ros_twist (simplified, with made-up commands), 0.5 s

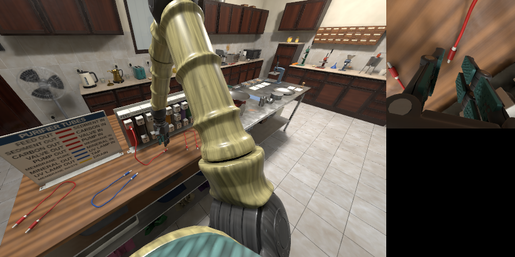R 635 -469 98, 0 0 -100, 97 24 0, 31. Base. Head -54 36. Camera 102 -71 676, 48 -65 -59, -81 -59 0

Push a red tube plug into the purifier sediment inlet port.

twist: {linear: {x: -0.010, y: 0.035, z: -0.091}, angular: {x: 0.01, y: 0.00, z: 0.29}}
gripper: {position: 0.035}
cmd_vel: {linear: {x: 0.000, y: 0.000}, angular: {z: 0.000}}
head: {pan: 0.00, tilt: 0.00}
